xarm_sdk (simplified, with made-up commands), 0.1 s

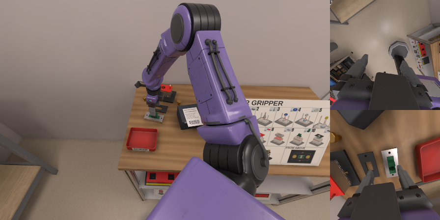R 479 -431 66, 0 0 -100, -42 91 0, 68. L 403 428 509, 0 0 -100, 0 -100 0, 94. Base. Head -50 49. Camera 99 -59 670, 42 -50 -76, -77 -64 0
right.set_servo_cartesian([478.9, -431.2, 66.2, -180.0, 0.1, -155.2])
right.set_gripper_position(613)
left.set_servo_cartesian([402.7, 427.8, 508.8, 179.9, 0.0, 0.0])
left.set_gripper_position(850)
base.move(0.0, 0.0, 0.0)
head.move(-50.3, 49.5)

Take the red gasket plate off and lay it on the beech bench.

right.set_servo_cartesian([502.0, -482.3, 95.1, -180.1, 0.0, -155.3])
left.set_servo_cartesian([403.1, 426.8, 509.1, 180.0, 0.0, 0.0])
head.move(-50.2, 49.5)
